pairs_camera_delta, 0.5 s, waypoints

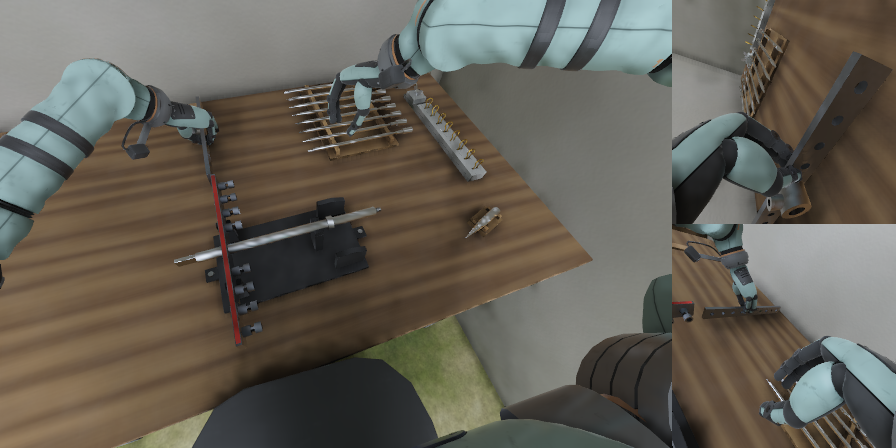R 12 -172 460, -25 63 73, -65 -67 35, 26, tips 13 20 105, 17 59 105, 4 59 105. L -285 -182 585, -21 21 95, -88 37 -28, 2, tips 12 -31 104, 18 -44 105, 7 -46 106. Base. Camera 471, 6 -51 -86

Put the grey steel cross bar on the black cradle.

R: position x=+0 y=+0 z=+0 grip=+1 thumb thumb_x=+0 thumb_y=-1 thumb_z=+0 index index_x=+0 index_y=+0 index_z=+0 middle middle_x=+0 middle_y=+0 middle_z=+0 | L: position x=+4 y=-7 z=-4 rotation rx=+0.9 ry=-10.6 rz=-17.9 grip=-2 thumb thumb_x=+7 thumb_y=-34 thumb_z=-19 index index_x=-2 index_y=+21 index_z=-11 middle middle_x=-2 middle_y=+16 middle_z=-8 | base forward=+0 left=+0 turn_left=+0.0
